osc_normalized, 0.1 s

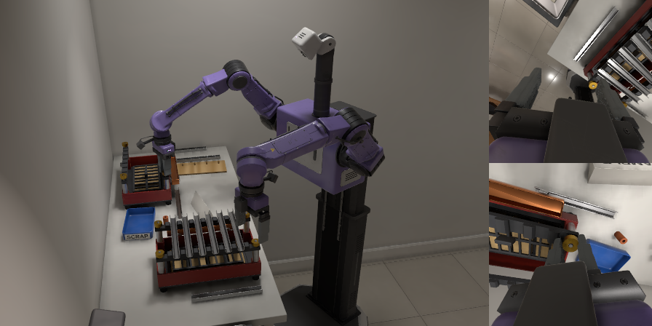R 523 -372 1035, 0 0 -100, 0 100 0, 26. L 601 301 1162, 0 0 -100, 0 -100 0, 94. Base. Camera 1298 1228 1975, -52 -72 -46, -81 59 -1

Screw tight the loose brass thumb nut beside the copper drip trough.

[0.000, 0.000, 0.000, 0.000, 0.000, 0.140, 0.12, 0.000, 0.000, 0.000, 0.000, 0.000, 0.000, -1.00, 0.000, 0.000, 0.000]
